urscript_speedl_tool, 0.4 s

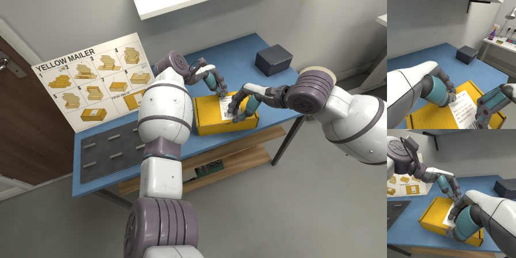R 82 542 407, -58 81 -14, -15 7 99, 22, tips 21 36 153, 29 79 155, 6 80 154. L 48 552 527, 54 80 -24, -23 -14 -96, 0, tips 22 -52 152, 30 -68 154, 6 -58 150. Base. Camera 1426, -10 83 55, 99 12 0

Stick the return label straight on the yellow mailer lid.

speedl(in_tool([-0.006, 0.001, 0.007, 0.00, 0.00, 0.00]), a=5) # right
rq_move(206) # right
set_thumb([0.000, 0.000, 0.000]) # right
set_index([0.000, 0.000, 0.000]) # right
set_middle([0.000, 0.000, 0.000]) # right
speedl(in_tool([0.000, 0.000, 0.000, 0.00, 0.00, 0.00]), a=5) # left
rq_move(255) # left
set_thumb([0.000, 0.000, 0.000]) # left
set_index([0.000, 0.000, 0.000]) # left
set_middle([0.000, 0.000, 0.000]) # left
set_base([0.000, 0.000, 0.000])
